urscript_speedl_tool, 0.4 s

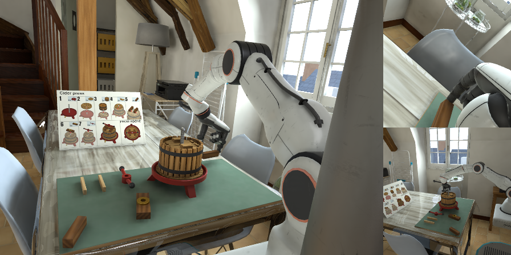R 120 388 1105, 1 100 0, 82 -1 58, 57, tips 22 13 177, 21 121 178, 9 62 91, -14 59 81, -31 59 73. Base. Camera 463, 2 25 97, 100 -9 0

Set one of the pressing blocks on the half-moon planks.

speedl(in_tool([-0.021, -0.039, -0.146, 0.00, 0.01, -0.70]), a=5)
rq_move(175)
set_thumb([0.000, 0.000, 0.000])
set_index([0.000, 0.000, 0.000])
set_middle([0.000, 0.003, -0.003])
set_ring([-0.002, 0.004, -0.001])
set_little([0.000, 0.000, 0.000])
set_base([0.000, 0.000, 0.000])
